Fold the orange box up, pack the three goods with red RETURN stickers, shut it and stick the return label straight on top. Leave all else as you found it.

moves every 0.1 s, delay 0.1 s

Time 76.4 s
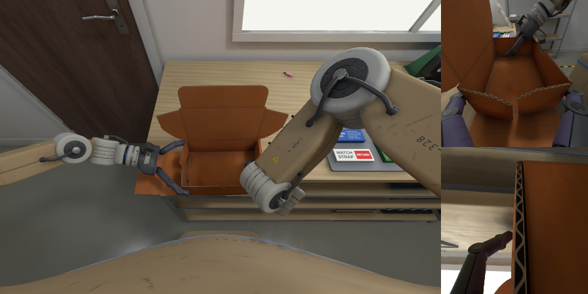C558 R526637324498573569400500498004t500490645i500511645e544545304 L471630317593537500500500400126t500586638i500417640e379572277 E500558

Rt500511495i500483492
R501506500t500504499i500494498
Rt500499500i500501500
R501507500i500501500
R501508500e499518496
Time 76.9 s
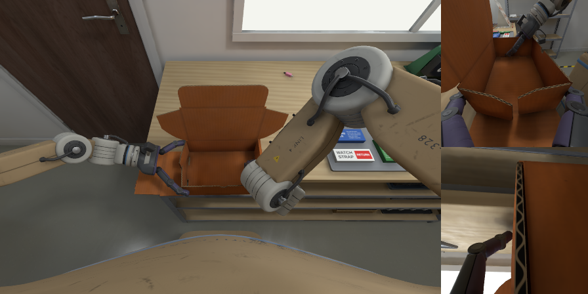C558 R526637323498573568400500498007t500489645i500512645e544545305 L471630317593538500500500400126t500586638i500417640e379572277 E500558

Re501520496
R502508501
hold
R501509502
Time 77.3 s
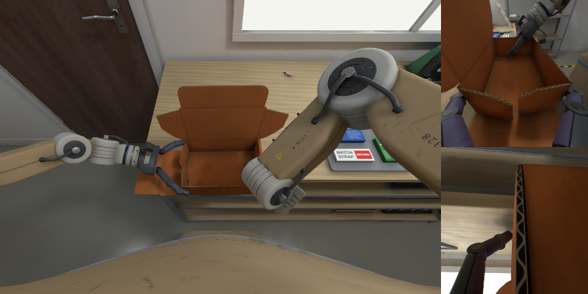C558 R526637323498574568400499497008t500489645i500513645e547546305 L471630317593538500500501400126t500586638i500417640e378572277 E500558

R501510502i500498499
R502511502
hold
Rt500502499
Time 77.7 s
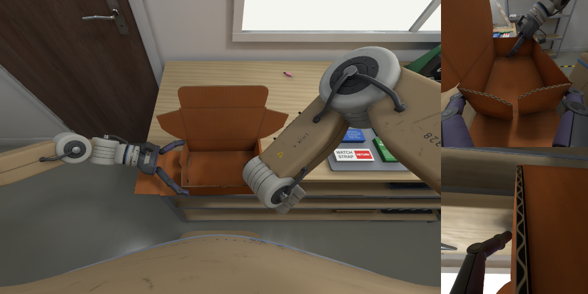C558 R526638323497574567400499497008t500489645i500513645e547546306 L471630317593538500500501400126t500586638i500417640e379572277 E500558

hold
Ri500498500
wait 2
R502509502 Lt500489505i500519507
R502506502 Lt500490505i500518507
R502501502 Lt500497502i500505503
R502497502t500503499i500497499e482506493 Lt500501500i500499500
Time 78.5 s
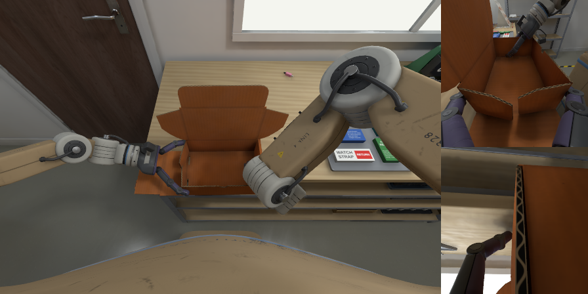C558 R526637323497574567400499497008t500489645i500513645e547546305 L471630317593538500500501400126t500586638i500418640e379572277 E500558

R501495502e480500494
R501494501e485499495 Lt500499500
R501495500
hold
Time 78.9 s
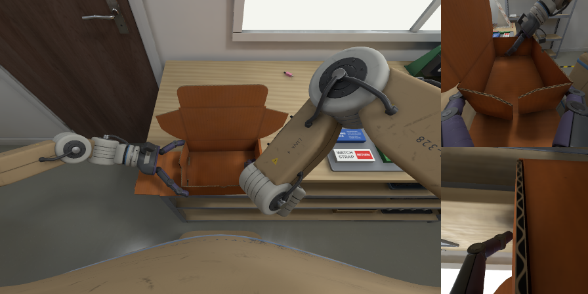C558 R526636323499572570400500498007t500490644i500513646e542545304 L471630317593538500500500400126t500588637i500415639e378572276 E500558

Rt500501499i500496498 Lt500498501i500502501
Rt500500501i500497499
Rt500504499i500492497 Li500503501
Rt500506498i500490496 Lt500498501
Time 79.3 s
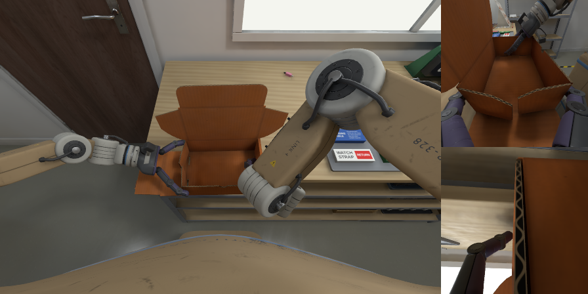C558 R526635324499571571400500498006t500490645i500513645e541545303 L471630317593537500500500400126t500587638i500415639e378572276 E500558

hold
Ri500490497 Li500503502
Lt500498501i500504502
Lt500501500i500499500
R501501499t500506498i500490496 Lt500498501i500504502
R501503499t500505498i500492497 Lt500497502i500506503
R501505499t500502499i500497499 Li500505503
R501506498t500499500i500501500 Lt500499501i500503502
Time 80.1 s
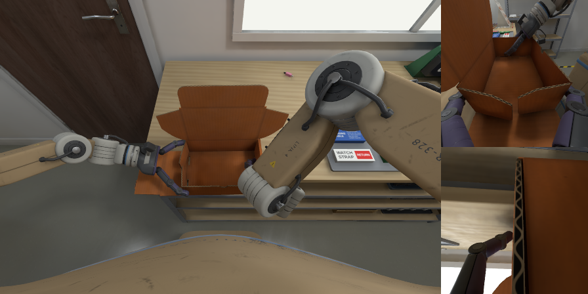C558 R526636324499571571400500498005t500491645i500512646e542546303 L471630317593537500500500400126t500586638i500415639e378572276 E500558

R501508498t500498500i500501500 Li500501501
R501509499e504512499 Lt500501500i500499500
R501509501e504515498
R501509501e503517497 Lt500499501i500501501
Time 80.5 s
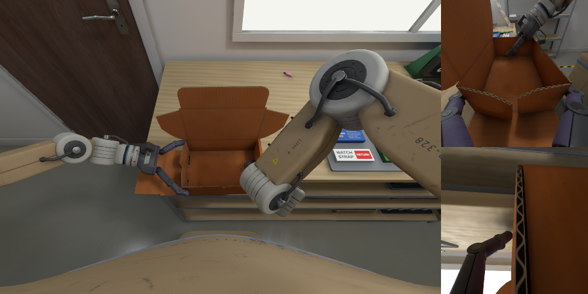C558 R526637324498572569400500497009t500489645i500514646e544546305 L471630317593537500500500400126t500587638i500414639e379572277 E500558

R501510501e498517495
R502511501
R502512501t500501500
hold
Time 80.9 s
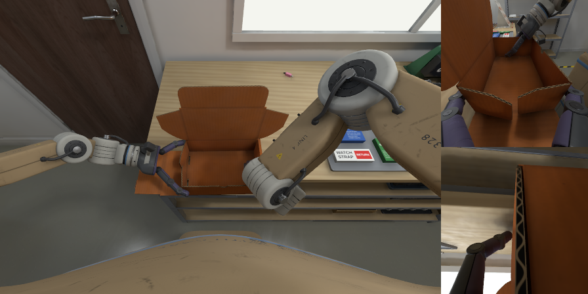C558 R526638324497573568400499497009t500488645i500513646e547547305 L471630317593537500500500400126t500588638i500413639e379572277 E500558

R502513501
Ri500501501
Li500501501
Rt500501499
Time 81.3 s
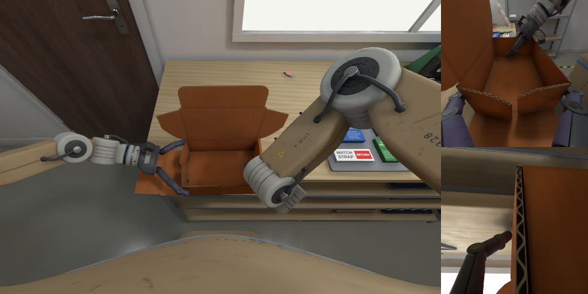C558 R526638323497574567400499497008t500488645i500513645e548546306 L471630317593537499500500400126t500587638i500413639e379572277 E500558

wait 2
R502510502
R502507502t500502499 L500498499
R502502502505502499500i500502501 L495498499
R502497502t500499501i500501501 L490499498
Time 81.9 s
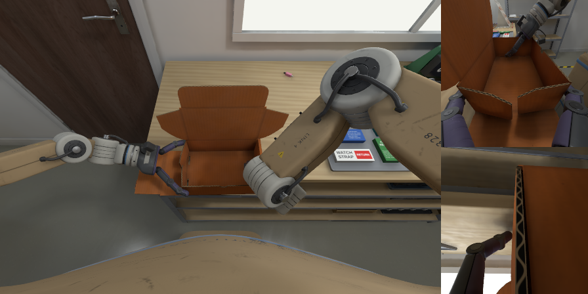C558 R526637323497574567400499497008t500489644i500514646e548546306 L471630317593537500500500400126t500587638i500413639e379572277 E500558

R501494502504502499500t500502500i500493498e487501496 L484501494t500498501i500502501
R500493500t500506498i500486495e487496498 L480504490
Rt500511495i500479491 L480508485t500502498i500499498
Rt500506497i500491496 L483512484t500504497i500497497
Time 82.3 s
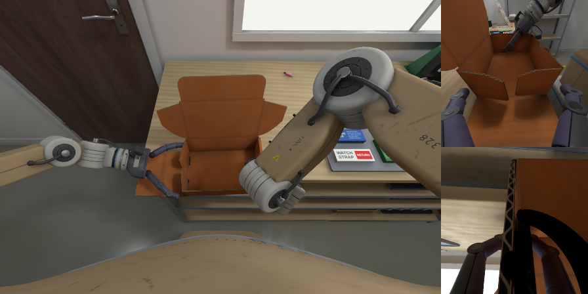C558 R526635324499572569400500499005t500489645i500511646e545546304 L463632314593537500500500400126t500586639i500415640e375570273 E500558

Rt500505498i500494497 L488515487
L494516490
R501500499t500506498i500491497 L498513494i500499500
R501501499 L500508497500500500500
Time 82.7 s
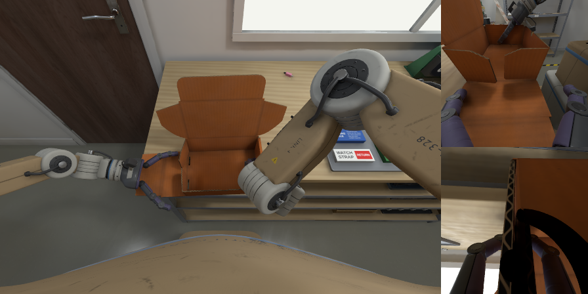C558 R526635324499572570400500499005t500490645i500512645e544546304 L458639309593537500500500400126t500590636i500412637e374572270 E500558

R501504499 L501504498
R501506499501500500500t500505498i500493497 L501503499
R501507499502500500500t500502499i500498499
R501509499t500499500i500501500
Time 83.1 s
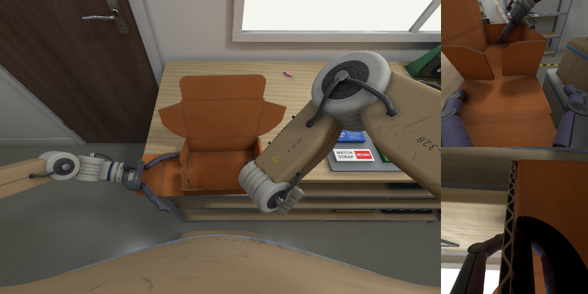C558 R526637324499572569400500499005t500490645i500511646e544547304 L458640309593537500499501400126t500590636i500410637e375573270 E500558

R501510499t500499500i500501500
Ri500501500
R502509501505500500500
R502509502
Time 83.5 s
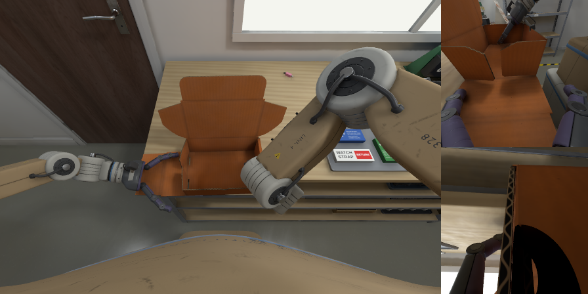C558 R526638324499574568400500498008t500487645i500512646e546546305 L458640309593537500499502400126t500590636i500411637e375573271 E500558

R502510502507501500500
R502510502508501500500
hold
R503511502i500502500
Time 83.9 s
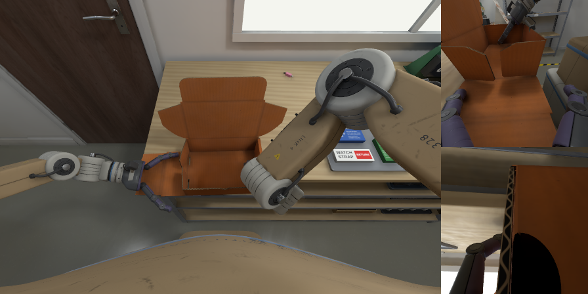C558 R526638324498573568400500498008t500487645i500512645e546546305 L458640310593537500500502400126t500590636i500411637e375573271 E500558

Rt500502499
Ri500502501
Ri500502501
Rt500503499
R503510502t500499499i500507502
R503508502506502500500t500498499i500508502
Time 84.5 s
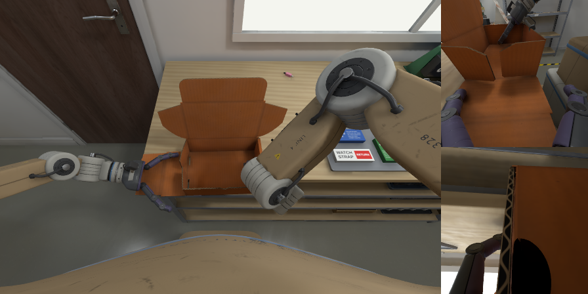C558 R526638324498573568400500498009t500487645i500512645e546546305 L458640310593537500500502400126t500590636i500411637e375573271 E500558

R503505501503501500500t500498499i500509502
R503498499499501499500
R503489497495501499500t500499501i500506501
R502476495491501500500t500498501i500501500e515468507
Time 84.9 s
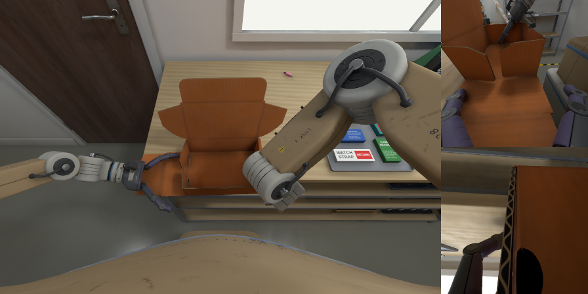C558 R526637323500577564400500499018t500485644i500520647e548544306 L458640309593537500500502400126t500590636i500411637e375573270 E500558

R501467493487500500500t500497501i500498499e522455508
R500460491484499500500i500498500e528452505
R499458491483500501500t500498501
R494461492483499504500
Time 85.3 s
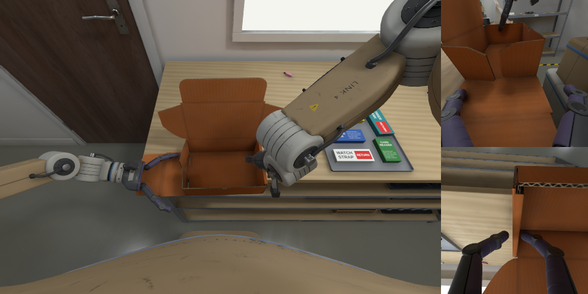C558 R526623320500588547400500499021t500482645i500519646e557527308 L458640309593537500499501400126t500590636i500411637e375573270 E500558

R486469494483498508500 Li500501501
R475483497484498515500 L501499499
R466495500486498521500 L500497499
R462508502490497521500 L499492499
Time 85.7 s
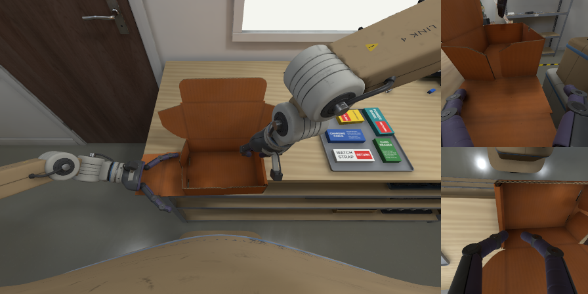C558 R518613317484596524401484499021t500481646i500519647e572518307 L458640309593537500500501400126t500590636i500410637e374573270 E500558

R462518501493498519500 L498485501i500502500
R464527499496499516500e503538502 L495478508i500501500
R469534499498499513500 L492474516i500499499
R477536499499499509500 L490473523
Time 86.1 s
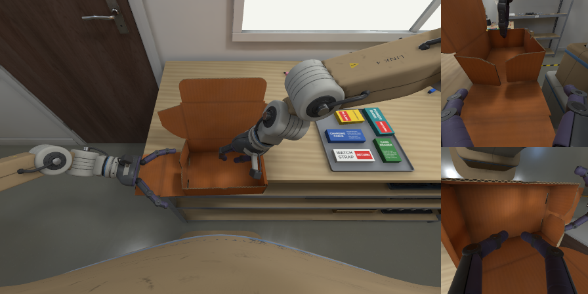C558 R501623318461591515408460500021t500481646i500519647e578531307 L456633311593537500500500400126t500590636i500412638e372570270 E500558

R486534498500499506500 L490475527
R493527498500500504500 L493481522
R497519498 L496488513
R500511498 L499494505
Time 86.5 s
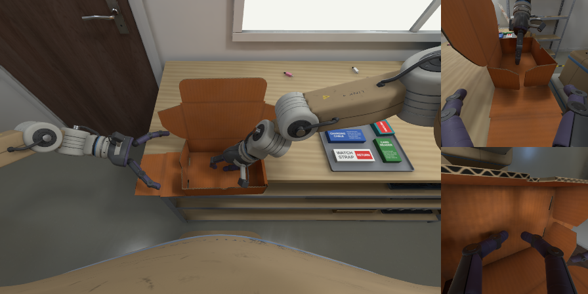C558 R495636318454588513411454500019t500483645i500519647e576546306 L452625321593537500500500400126t500590636i500411637e372565274 E500558

R500509498t500495502
Rt500492504
Rt500489505
Rt500486506
Rt500484507
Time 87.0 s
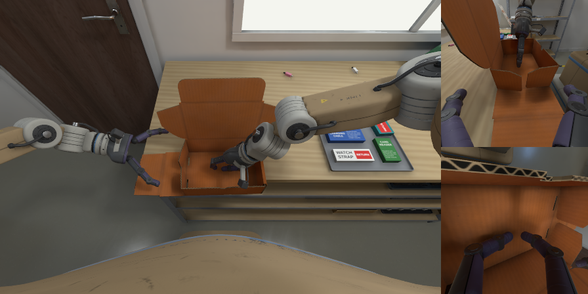C558 R495637318454588514411454500013t500489642i500519647e576547306 L452624323593537500500500400126t500590636i500411637e372564276 E500558

Rt500483507
Rt500481507
Rt500480507 L500499499
Rt500479507
Rt500478507
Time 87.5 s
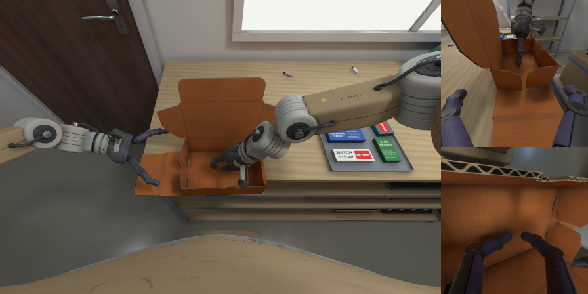C558 R495637318454588514411453500015t500487643i500519647e576547307 L452624323593537500500500400126t500590636i500411637e372564276 E500558

Rt500476507 L500499499
Rt500475507
Rt500474506
Rt500474506 Lt500499501i500500501
Rt500473506 Lt500496503i500504503
Lt500490507i500510507
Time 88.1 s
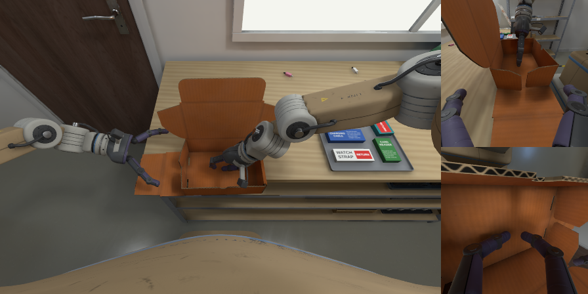C558 R495636319454588514412453500017t500485644i500519647e576547307 L452624323593537500500500400126t500589637i500411637e372564276 E500558

Lt500487508i500513508
Rt500473506 Lt500489507i500511507
hold
Lt500498501
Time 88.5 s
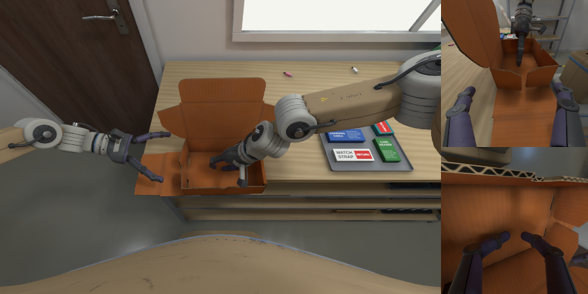C558 R495636319454588514412453500018t500485644i500519647e576547307 L452624323593537500500500400126t500576646i500423645e372564276 E500558

Rt500473506
hold
L501498500503501500500t500497501i500505502
Rt500472506 L502495501508502500500t500490503i500516504
